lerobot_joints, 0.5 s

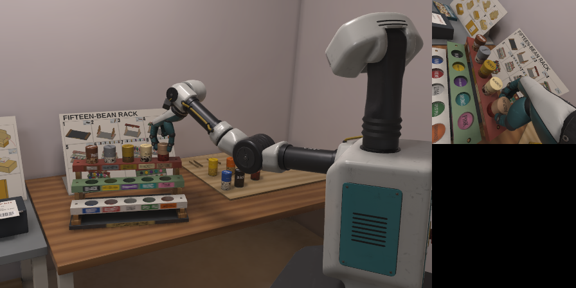R joints 80 8 45 5 -83 -4, 732 -318 204, 0 0 -100, 100 -5 0, 32, tips 15 21 125, 24 68 126, 6 67 125, -10 43 56, -22 42 51. Torso joints 290. Base. Camera -63 766 612, 46 -84 -28, -87 -49 4
{"j1.pos": 80.3, "j2.pos": 8.3, "j3.pos": 44.6, "j4.pos": 4.6, "j5.pos": -83.4, "j6.pos": -3.5, "grip.pos": 33, "thumb_x.pos": 14.5, "thumb_y.pos": 20.9, "thumb_z.pos": 124.5, "index_x.pos": 23.6, "index_y.pos": 67.7, "index_z.pos": 125.6, "middle_x.pos": 5.9, "middle_y.pos": 67.3, "middle_z.pos": 125.0, "ring_x.pos": -9.8, "ring_y.pos": 42.9, "ring_z.pos": 55.9, "little_x.pos": -21.7, "little_y.pos": 41.5, "little_z.pos": 50.9, "t1.pos": 289.7, "forward.pos": 0.0, "left.pos": 0.0, "turn_left.pos": 0.0}

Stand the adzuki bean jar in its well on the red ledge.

{"j1.pos": 79.6, "j2.pos": 8.4, "j3.pos": 44.9, "j4.pos": 4.7, "j5.pos": -83.0, "j6.pos": -3.5, "grip.pos": 19, "thumb_x.pos": 14.4, "thumb_y.pos": 21.9, "thumb_z.pos": 124.5, "index_x.pos": 23.5, "index_y.pos": 67.6, "index_z.pos": 126.6, "middle_x.pos": 5.8, "middle_y.pos": 66.3, "middle_z.pos": 124.9, "ring_x.pos": -9.9, "ring_y.pos": 43.1, "ring_z.pos": 55.7, "little_x.pos": -21.0, "little_y.pos": 40.7, "little_z.pos": 51.6, "t1.pos": 289.7, "forward.pos": -0.1, "left.pos": 0.3, "turn_left.pos": 0.0}
